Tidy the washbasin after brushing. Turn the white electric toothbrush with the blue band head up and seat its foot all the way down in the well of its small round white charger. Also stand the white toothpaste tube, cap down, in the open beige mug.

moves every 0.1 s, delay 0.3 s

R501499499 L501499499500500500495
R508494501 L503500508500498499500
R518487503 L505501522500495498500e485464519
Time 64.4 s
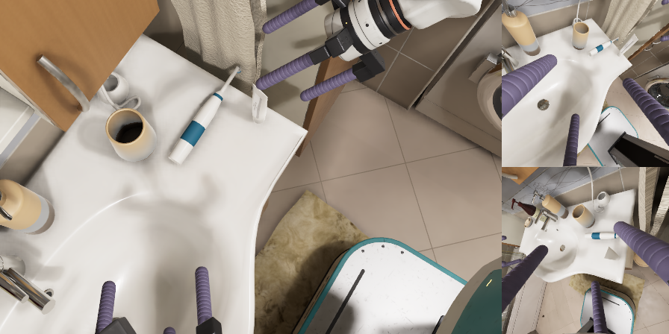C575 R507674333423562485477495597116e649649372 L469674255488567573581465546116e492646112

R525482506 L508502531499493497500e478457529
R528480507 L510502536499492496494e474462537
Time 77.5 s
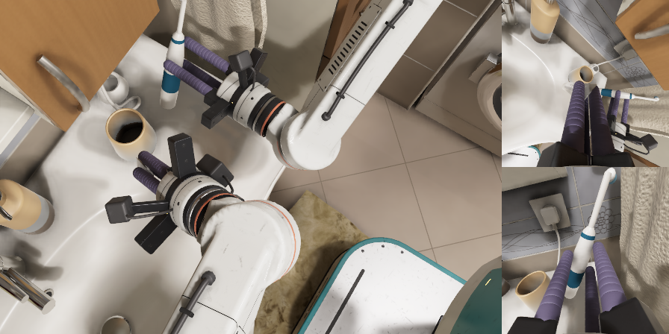C575 R468691350420506560545440566038e577632368 L461673298442564551492433574010e463621175

R467499509503498500500
R469499508
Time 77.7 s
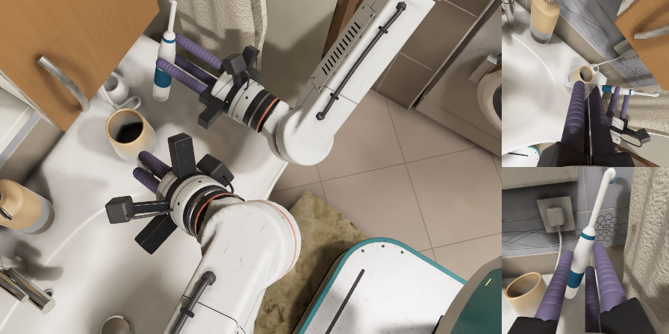C575 R464691351417497556543432560038e575633367 L461673298442564551492433574010e463620175

R474499507
R479498505
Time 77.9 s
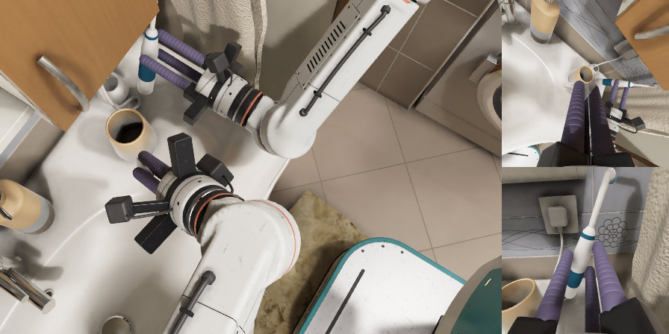C575 R456692354416493554542430557038e571635366 L461673298442564551492433574010e463620175

R485499504
R490499502
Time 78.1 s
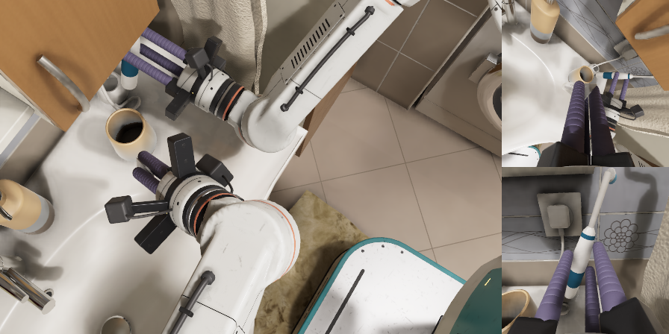C575 R449692356415493553542429557038e568636364 L461673298442564551492433574010e463620175

R496498501
hold
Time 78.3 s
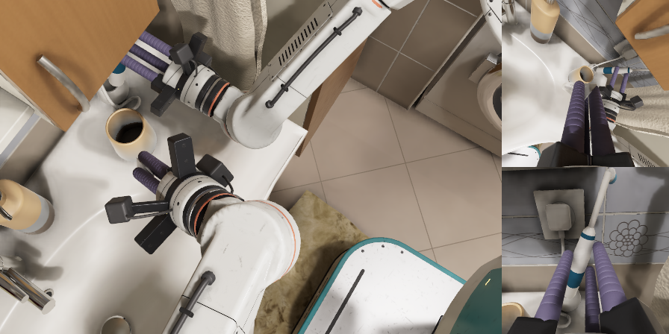C575 R443692357415493553541429557038e566637363 L461673298442564551492433574010e463620175

hold
hold
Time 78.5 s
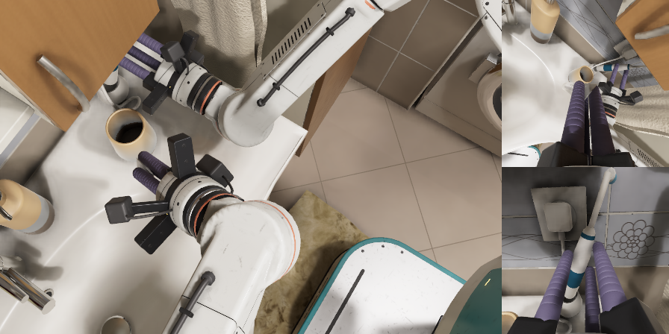C575 R441692358415493553541429557038e564638362 L461673298442564551492433574010e463620175

R500504499
R500509498501501501500
